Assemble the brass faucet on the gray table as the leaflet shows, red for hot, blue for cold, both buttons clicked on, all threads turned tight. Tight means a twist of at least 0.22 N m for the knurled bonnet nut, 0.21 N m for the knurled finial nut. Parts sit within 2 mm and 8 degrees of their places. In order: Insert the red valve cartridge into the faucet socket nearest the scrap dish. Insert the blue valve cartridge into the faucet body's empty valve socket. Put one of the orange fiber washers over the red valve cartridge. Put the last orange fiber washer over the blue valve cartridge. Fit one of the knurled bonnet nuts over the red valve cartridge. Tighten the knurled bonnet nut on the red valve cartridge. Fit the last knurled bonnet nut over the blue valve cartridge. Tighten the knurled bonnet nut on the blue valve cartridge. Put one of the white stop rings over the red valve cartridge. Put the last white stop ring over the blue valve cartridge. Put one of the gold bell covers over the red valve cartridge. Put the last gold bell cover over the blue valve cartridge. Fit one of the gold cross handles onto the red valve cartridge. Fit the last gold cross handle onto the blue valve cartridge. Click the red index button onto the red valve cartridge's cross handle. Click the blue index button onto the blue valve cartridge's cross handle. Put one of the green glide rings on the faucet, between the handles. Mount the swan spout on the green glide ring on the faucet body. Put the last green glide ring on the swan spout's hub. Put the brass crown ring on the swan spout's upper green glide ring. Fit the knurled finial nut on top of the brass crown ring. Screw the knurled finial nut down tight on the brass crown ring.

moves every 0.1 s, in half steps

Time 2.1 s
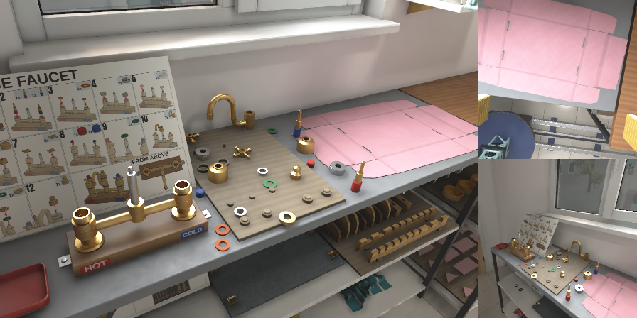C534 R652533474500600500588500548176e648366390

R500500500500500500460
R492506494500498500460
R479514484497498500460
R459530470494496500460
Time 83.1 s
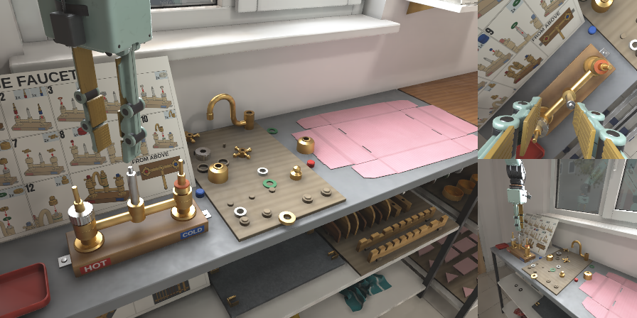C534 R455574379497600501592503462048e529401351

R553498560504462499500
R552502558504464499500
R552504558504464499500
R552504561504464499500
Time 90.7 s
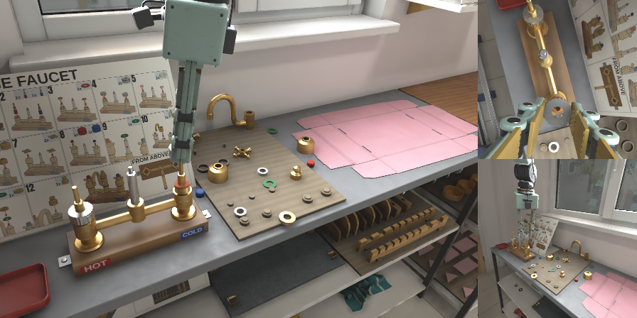C534 R479579386487599499490500599037e542393361

R499538501
R500542500
R500542500500500500500
R500542500
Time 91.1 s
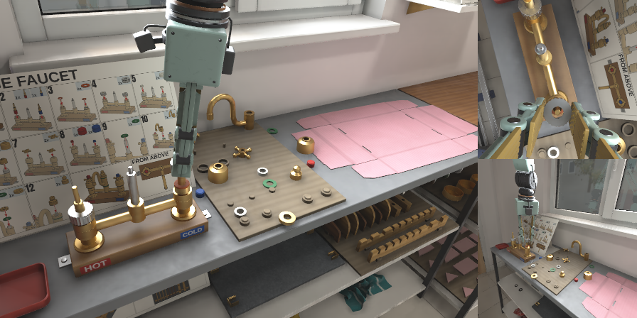C534 R479588386487599498490500599037e537398364

R500530500
R500522500
R500516500
R500514500
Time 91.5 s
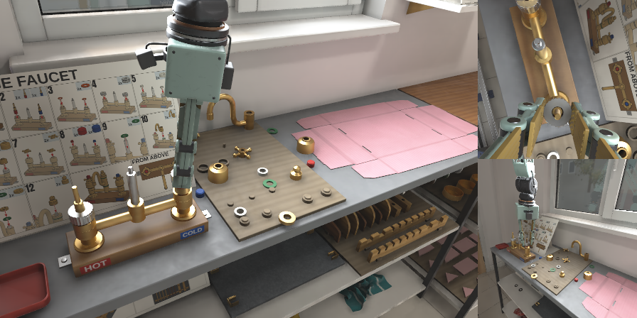C534 R479594386487599498489500599037e533402366

R500514500
R500514500
R500514500
R500512500
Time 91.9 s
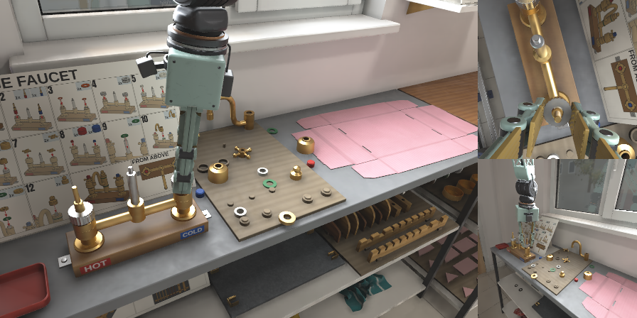C534 R479597386487599498490500599037e532405366

R500506500
R500504500
hold
hold
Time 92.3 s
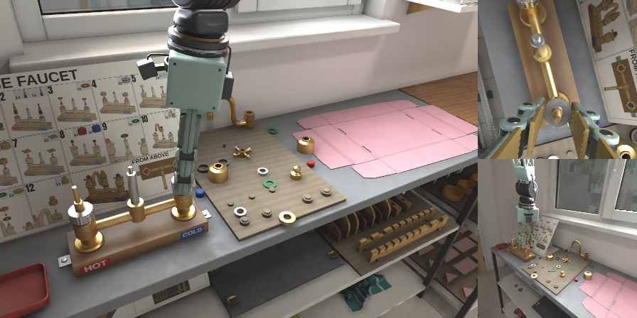C534 R479597386487599498489500599037e532405367

R500504500500504500510
R500504500501506499507
R499504499500506497500
R499502499500502494500
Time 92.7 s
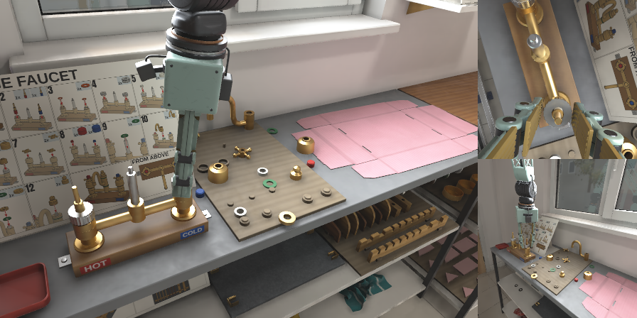C534 R479598386489599499493500600044e531405366

R499498501501500493500
R497498500501500493500
R499498499500500492500
R500498500500500492500
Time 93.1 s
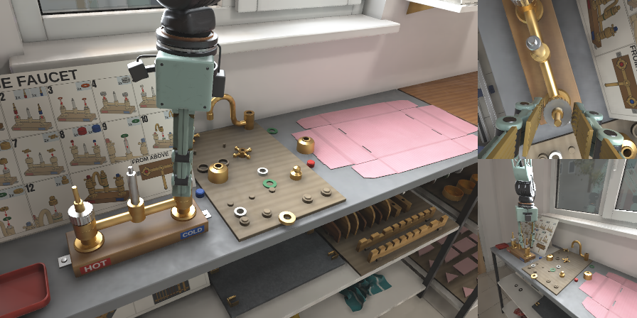C534 R478597386494600499493500600044e530406365

R499498501501500493500
R499500499501500493500
R499500499501500493500
R499500501500496494500
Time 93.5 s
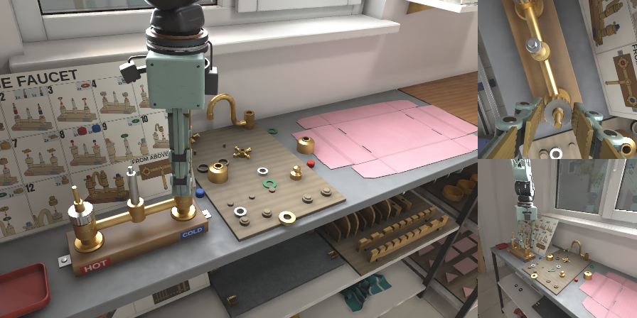C534 R478597386499600500492500600044e528407364

R499500501500480497500
R500500500501462499500
R500500500500440500500
R500500500500424500500
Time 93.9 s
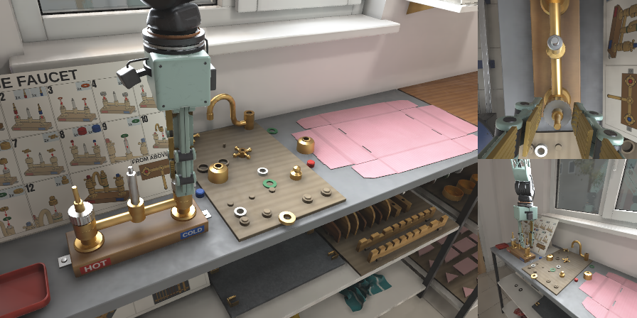C534 R478597386500600500460500592044e528408364

R500500500500418500500
R501498499500416500500
R500500500500418500500
R500500500500418500500
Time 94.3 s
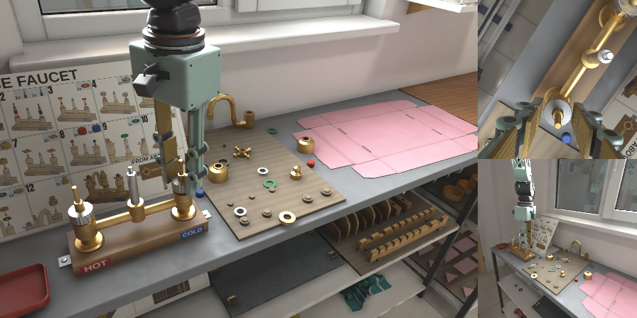C534 R478597386500600500415500552044e528408364

R500500500500418500500
R500500500500416500500
R500500500500418500500
R500500500500418500500
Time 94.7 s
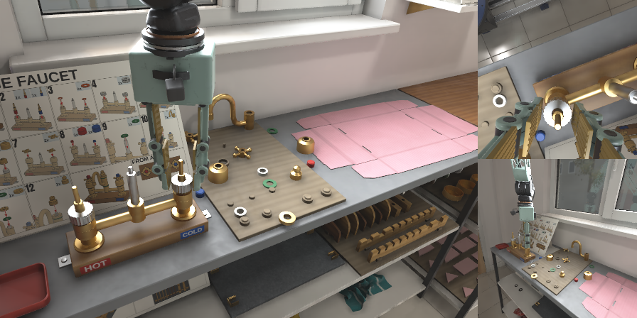C534 R478597386500600500400500493044e528408363

R500500500500418500500
R500500500500426500500
R500500500500440500500
R500500500500458500486
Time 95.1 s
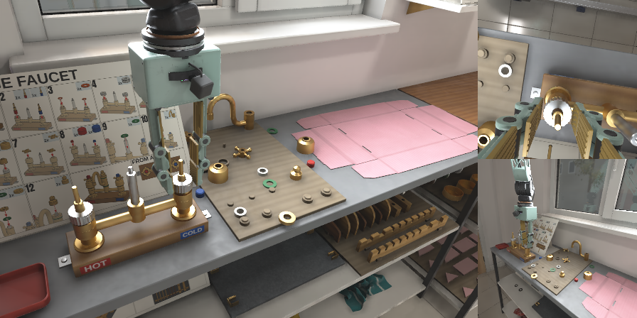C534 R478597386500600500416500446044e528408363

R500500500500478500500
R500500500500504500500
R500500500500528500500
R500500500500552500500
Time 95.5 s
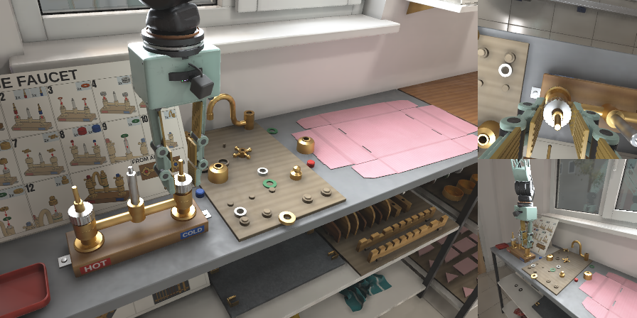C534 R478597386500600500412500452037e528408363

R500500500500570500500
R500500500500580500490
R500500500500584500500
R500500500500584500500
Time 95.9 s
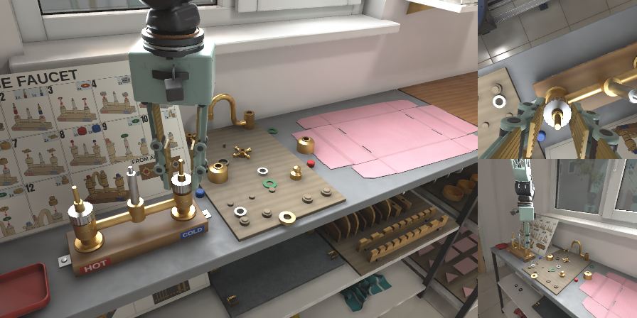C534 R478597386500600500400500510037e528408363

R500500500500584500500
R500500500500584500500
R500500500500582500500
R500500500500582500500
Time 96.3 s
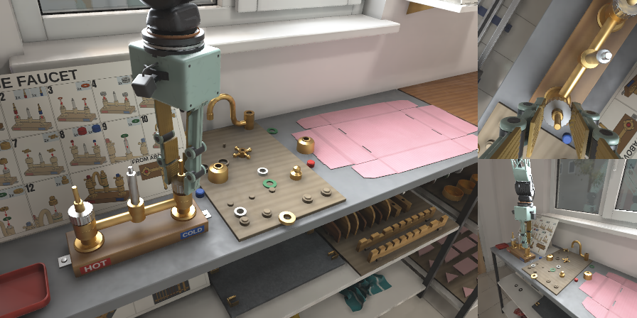C534 R478597386500600500424500565037e528408364

R500500500500584500500
R500500500500584500500
R500500500500584500500
R500500500500582500500
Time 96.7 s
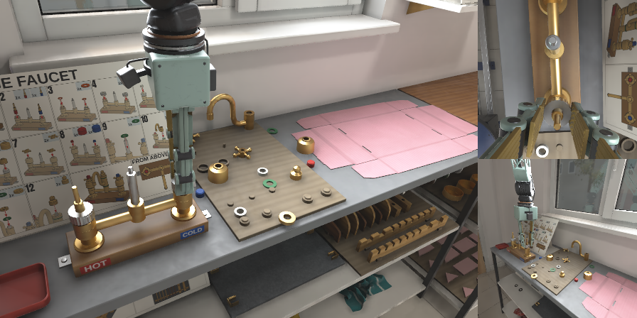C534 R478597386500600500476500597037e528408364

R500500500500582500500
R500500500500584500500
R500500500500584500500
R500500500500584500500
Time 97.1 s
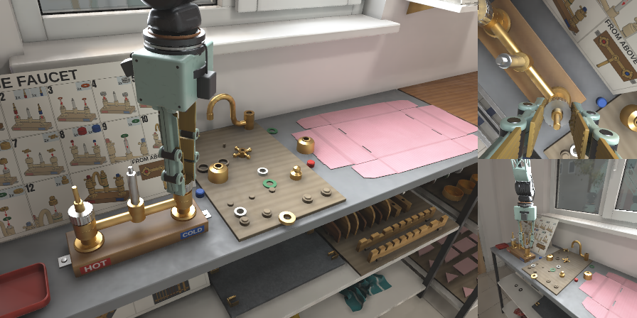C534 R478597386500600500537500593037e528408364

R500500500500584500500
R500500500500584500500
R500500500500584500500
R500500500500582500500
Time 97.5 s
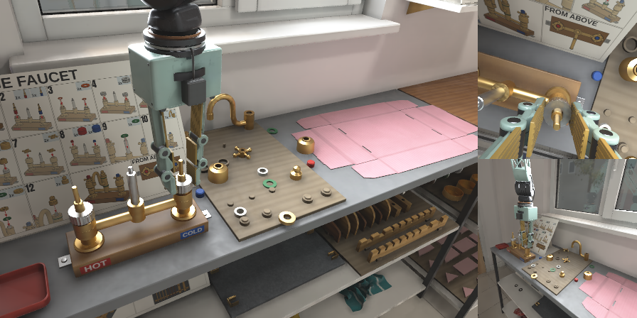C534 R478597386500600500584500554037e528408364

R500502500500582500500
R500502500500584500500
R500502500500584500500
R500502500500584500500
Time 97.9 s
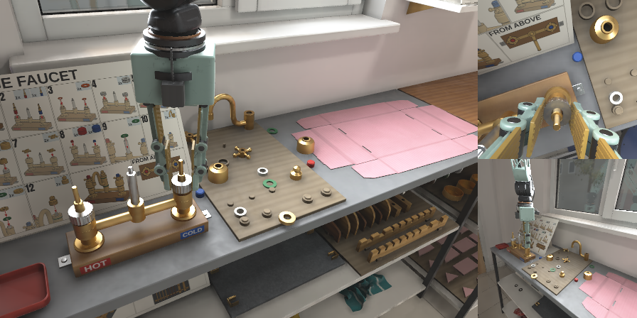C534 R478597386500600500600500496037e528408363

R500502500500584500500
R500502500500584500500
R500502500500582500500
R500502500500582500500
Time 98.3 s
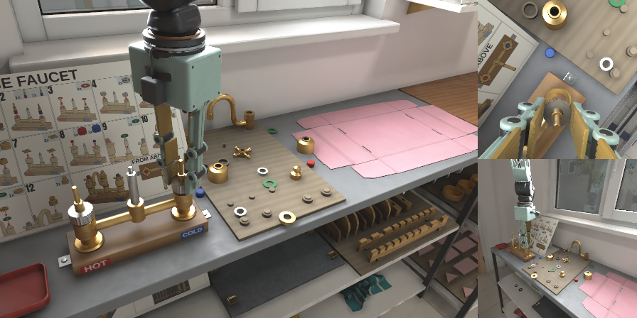C534 R478597386500600500579500439037e528408363

R500502500500584500500
R500502500500584500500
R500502500500584500500
R500502500500584500500
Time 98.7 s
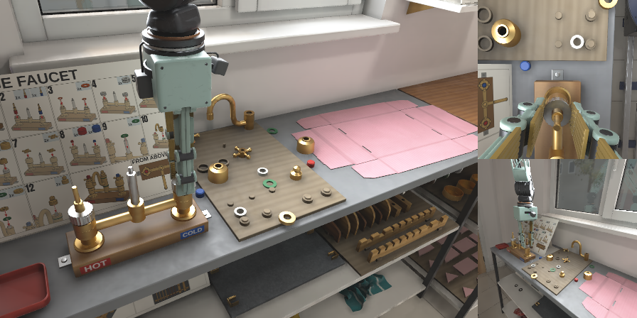C534 R478597386500600501529500404037e527408363

R500502500500582500500
R500502500500572500500
R500502500500558500500
R500502500500536500500
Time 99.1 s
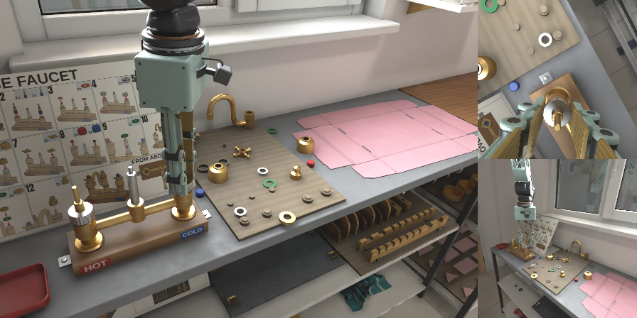C534 R478597386500600500481500402037e527408363

hold
hold
R500502500500504500510
R500502500500504500507
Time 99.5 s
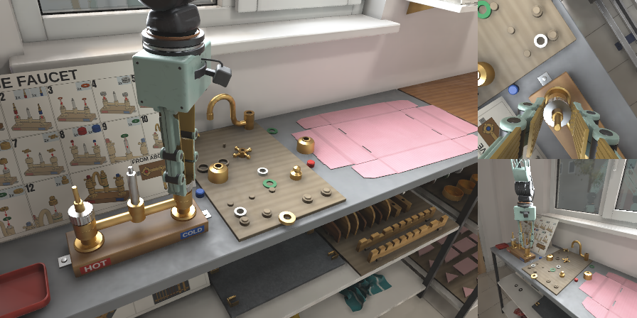C534 R478597386500600500476500403039e527408363

R500502500500486500500
R500500500500462500500
R500498500500438500500
R500500500500422500500
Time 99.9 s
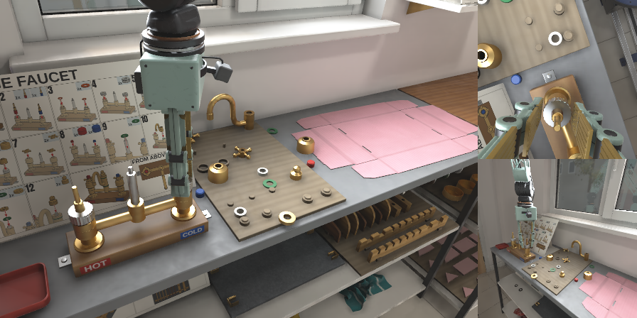C534 R478597386500600500508500400044e527408363

R500500500500416500500
R500500500500416500500
R500498500500416500500
R500500500500416500500
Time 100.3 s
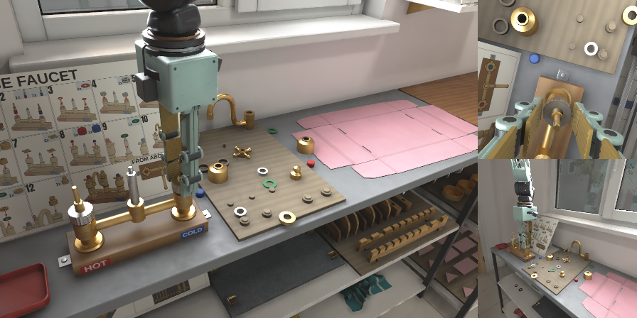C534 R478597386500600501565501424044e527408363

R500500500500416500500
R500500500499416499500
R500500500499416499500
R500500500500416500500
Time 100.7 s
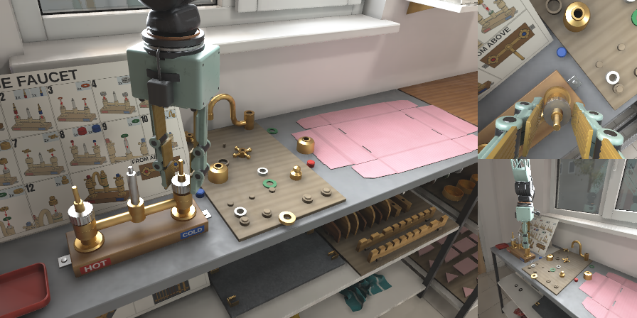C534 R478597386500600500597500476044e527408363

R500500500500418500500
R500500500500418500500
R499502501500416500500
R500500500500416500500
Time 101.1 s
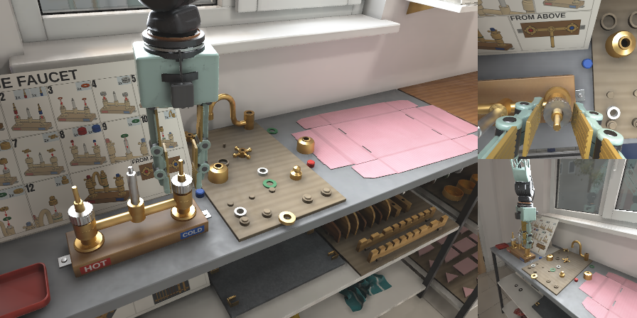C534 R478598386500600500593500537044e527408363

R500498500500416500500
R500500500500416500500
R500500500500418500500
R500500500500418500500
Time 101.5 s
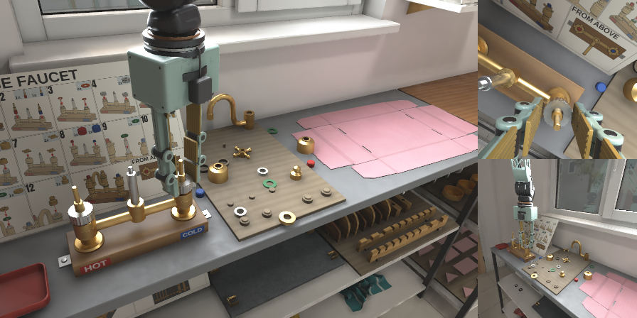C534 R478597386500600500555500584044e527408363

R500500500500416500500
R500500500500416500500
R500500500500416500500
R500500500500416500500
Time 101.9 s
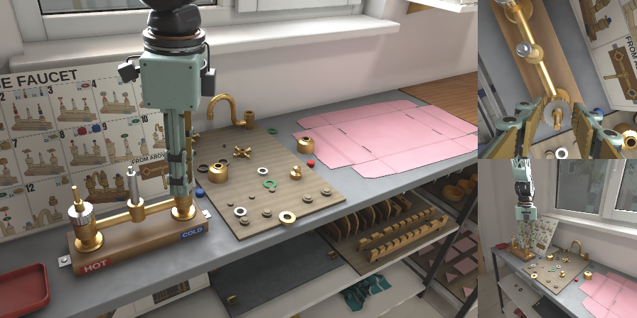C534 R478597386500600500495500600044e528408364

R500500500500416500500
R500500500500416500500
R500500500500416500500
R500500500500418500500
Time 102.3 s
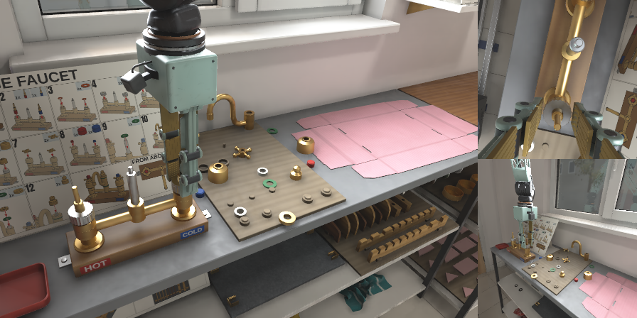C534 R478597386500600500438500578044e528408364

R500500500500418500500
R500498500500416500500
R500500500500416500500
R500500500500416500500
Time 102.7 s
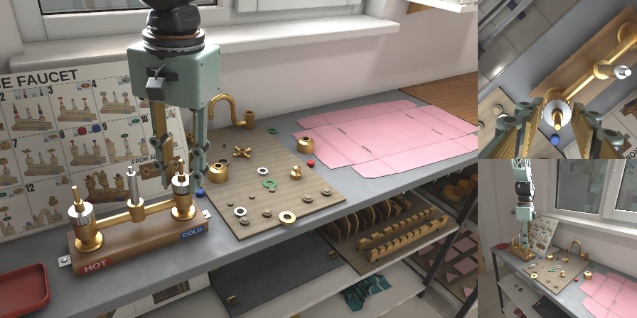C534 R478597386500600500404500528044e528408364

R500500500500416500500
R500500500500418500500
R500500500500418500500
R500500500500416500500
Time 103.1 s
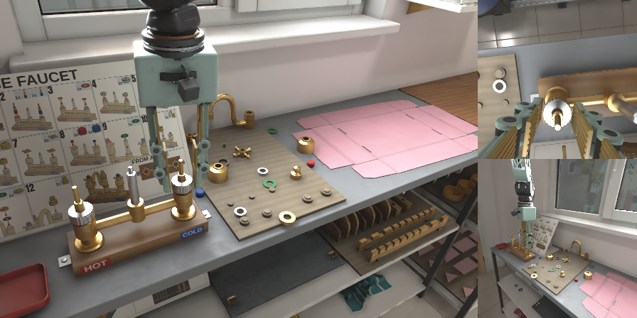C534 R478597386500600500406500467044e527408364

R500500500500418500500
R500500500500432500500
R500500500500448500486
R500500500500470500500
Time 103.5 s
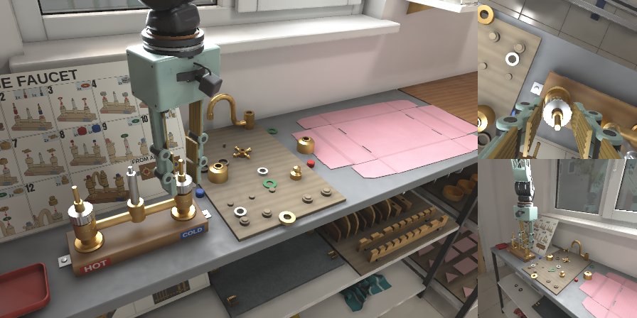C534 R478597386500600500430500428038e527408363

hold
R500500500500516500500
R500500500500540500500
R500500500500562500500
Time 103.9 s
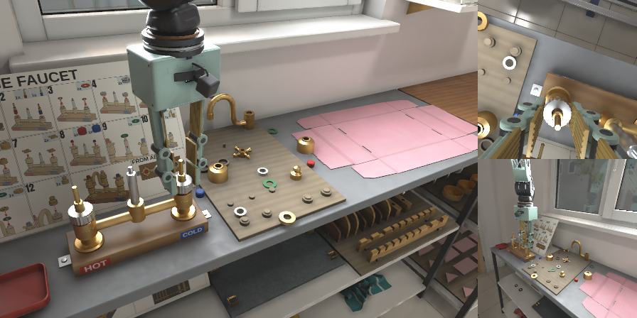C534 R478597386500600500419500441037e527408363

R500500500500576500490
R500500500500582500500
R500500500500582500500
R500500500500582500500
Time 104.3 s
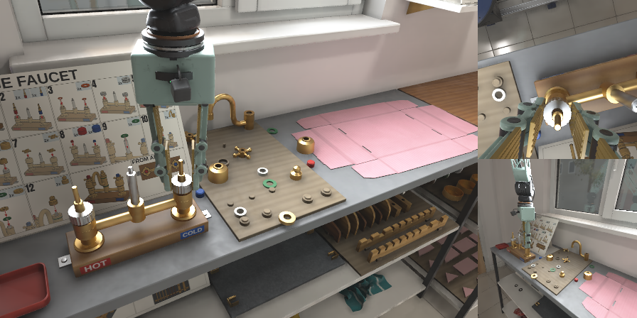C534 R478597386500600500400500497037e527408364

R500500500500582500500
R500500500500582500500
R500500500500584500500
R500500500500584500500
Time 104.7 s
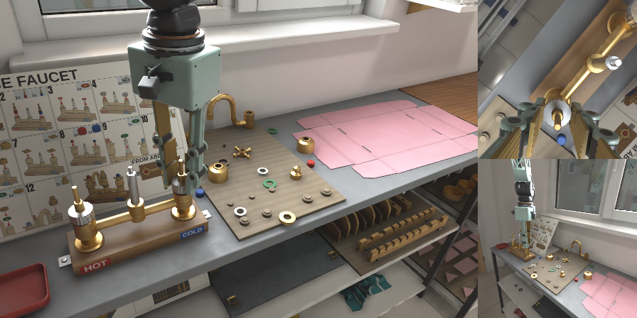C534 R478597386500600500417500555037e528408364

R500500500500582500500
R500500500500582500500
R500500500500584500500
R500500500500582500500
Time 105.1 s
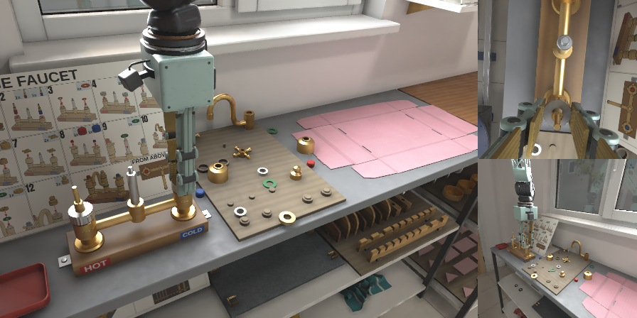C534 R478597386500600500464500593037e528408364

R500500500500582500500
R500500500500582500500
R500500500500584500500
R500500500500584500500
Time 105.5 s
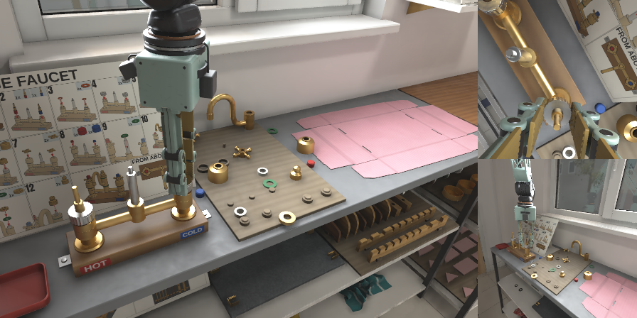C534 R478597386500600500524500597037e528408364

R500500500500582500500
R500500500500582500500
R500500500500584500500
R500500500500582500500
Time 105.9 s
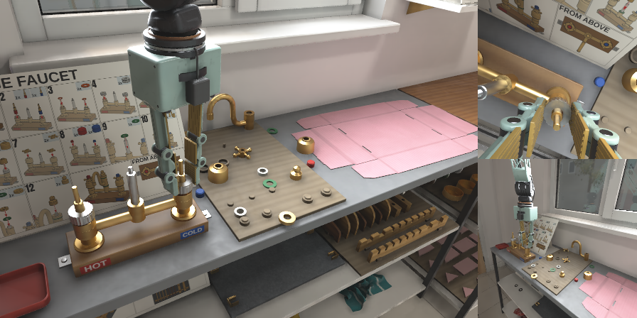C534 R478597386500600500575500566037e528408364

R500500500500582500500
R500500500500582500500
R500500500500584500500
R500500500500584500500
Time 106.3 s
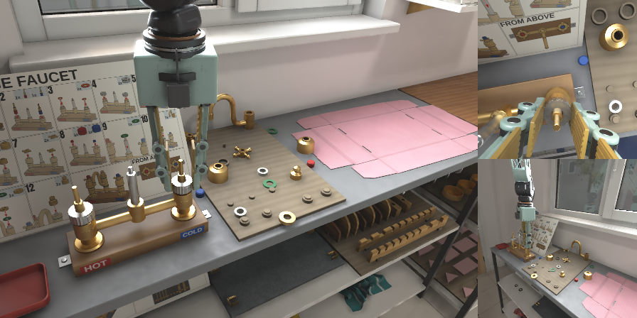C534 R478597386500600500599500510037e528408363

R500500500500582500500
R500500500500582500500
R500500500500582500500
R500500500500582500500
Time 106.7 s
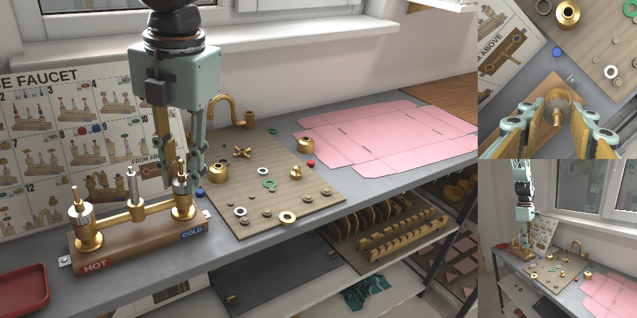C534 R478598386500600500588500452037e527408363

R500500500500582500500
R500500500500584500500
R500500500500582500500
R500500500500582500500
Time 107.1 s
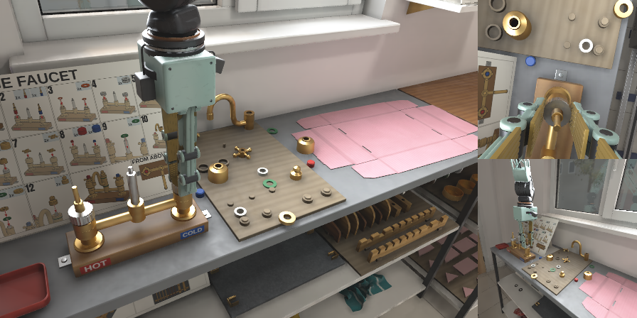C534 R478598386500600500544500410037e527408363

R500500500500582500500
R500500500500582500500
R500500500500570500500
R500500500500554500500
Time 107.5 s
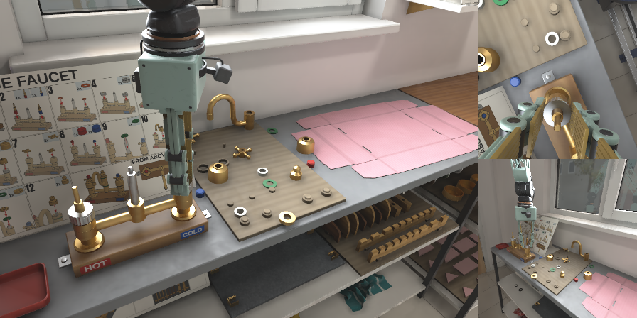C534 R478598386500600500491500400037e527408363

R500500500500530500500
R500500500500512500500
hold
hold
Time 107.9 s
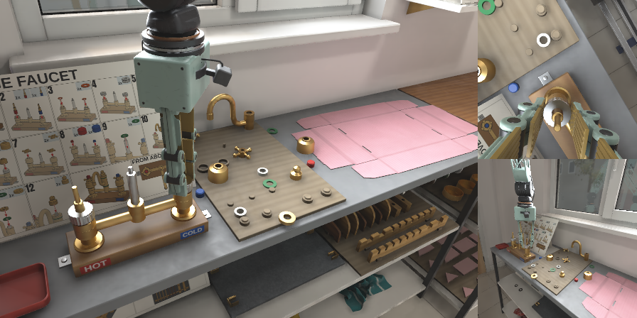C534 R478598386500600500481500402037e527408363

R500500500500504500510
R500500500500504500507
R500500500500486500500
R500500500500462500500
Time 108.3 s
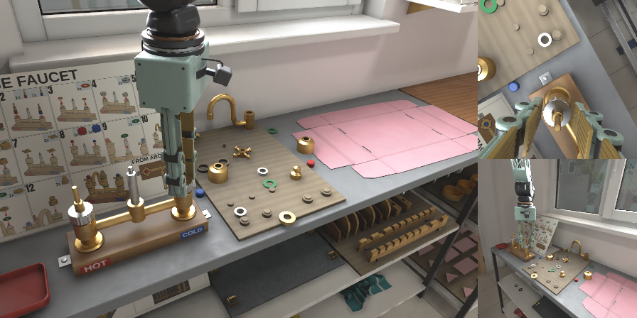C534 R478598386500600500487500401044e527408363

R500500500500438500500
R500500500500424500500
R500500500500416500500
R500500500500416500500
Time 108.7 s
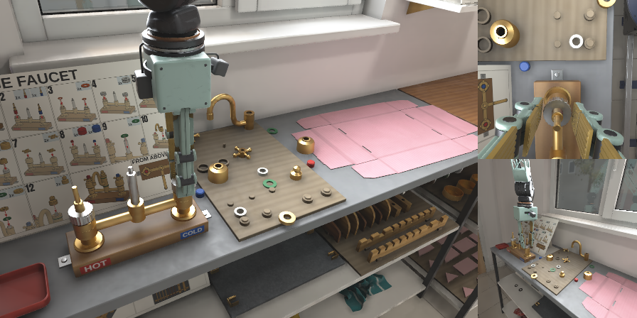C534 R478598386500600501542500409044e527408363

R500500500500416500500
R500500500500416500500
R500500500500416500500
R500500500500416500500
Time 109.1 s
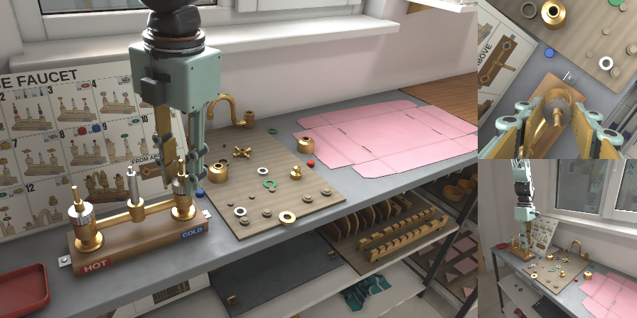C534 R478598386500600501587501451044e527408363

R500500500499416499500
R500500500499418499500
R500500500500418500500
R500500500500416500500
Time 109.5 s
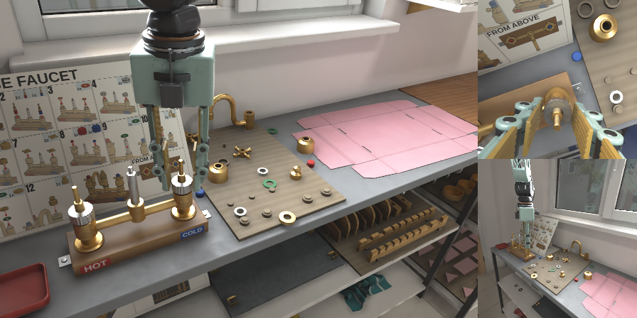C534 R478598386500600500599500510044e527408363

R500500500500416500500
R500500500500416500500
R500500500500416500500
R500500500500416500500
